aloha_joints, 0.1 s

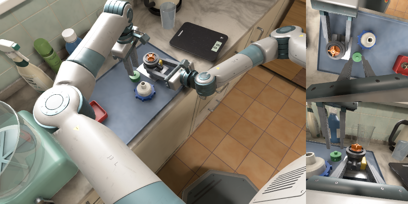R joints 60 29 -90 114 -13 -71 -93, 707 -29 973, 92 23 -30, 24 -97 0, 66. L joints 90 16 -90 71 89 -89 88, 717 68 1017, 0 0 -100, -54 84 0, 36. Torso joints 769. Base. Camera 217 255 1650, 44 -22 -87, -57 -82 -8
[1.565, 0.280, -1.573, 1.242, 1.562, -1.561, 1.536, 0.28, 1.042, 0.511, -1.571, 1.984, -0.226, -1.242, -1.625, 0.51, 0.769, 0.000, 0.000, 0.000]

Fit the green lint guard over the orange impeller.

[1.554, 0.282, -1.575, 1.244, 1.554, -1.553, 1.570, 0.28, 1.045, 0.513, -1.570, 1.987, -0.215, -1.241, -1.627, 0.44, 0.769, 0.000, 0.000, 0.000]
